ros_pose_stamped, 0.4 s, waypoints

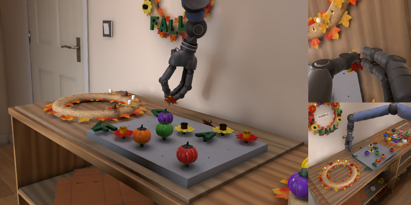R 951 -258 102, -3 32 -95, 83 -52 -20, 4, tips 0 -14 176, 15 11 177, -15 14 178. Camera -162 -802 372, 85 47 -24, 49 -87 3
pose: {position: {x: 0.9512, y: -0.2578, z: 0.1018}, orientation: {x: -0.870, y: -0.466, z: -0.065, w: 0.148}}
gripper: {position: 0.0040}
thumb: {thumb_x: 0.0000, thumb_y: -0.0142, thumb_z: 0.1756}
index: {index_x: 0.0152, index_y: 0.0109, index_z: 0.1766}
middle: {middle_x: -0.0152, middle_y: 0.0137, middle_z: 0.1780}

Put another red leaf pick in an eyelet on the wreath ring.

pose: {position: {x: 0.8946, y: -0.1311, z: 0.1503}, orientation: {x: -0.779, y: -0.578, z: -0.134, w: 0.203}}
gripper: {position: 0.0000}
thumb: {thumb_x: 0.0000, thumb_y: -0.0122, thumb_z: 0.1750}
index: {index_x: 0.0152, index_y: 0.0109, index_z: 0.1763}
middle: {middle_x: -0.0152, middle_y: 0.0103, middle_z: 0.1770}
